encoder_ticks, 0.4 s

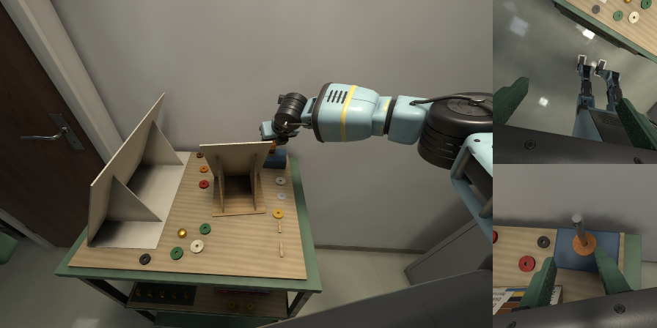R joints 109 32 -108 75 -110 52 53, 685 -223 138, 55 1 -83, 3 -100 0, 48. L joints 151 59 -91 132 -47 102 -103, 260 239 389, 0 0 -100, 0 -100 0, 110. Torso joints 484. Base. Head -12 43. Camera 138 -17 562, 72 -15 -68, -21 -98 0
3288,2410,823,2905,795,2642,2651,48,3762,2723,1010,3544,1511,3207,871,110,484,0,0,2048,1913,2535

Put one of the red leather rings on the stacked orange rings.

3321,2272,820,2902,749,2784,2915,48,3762,2722,1010,3544,1511,3207,872,110,484,0,0,2048,1913,2535
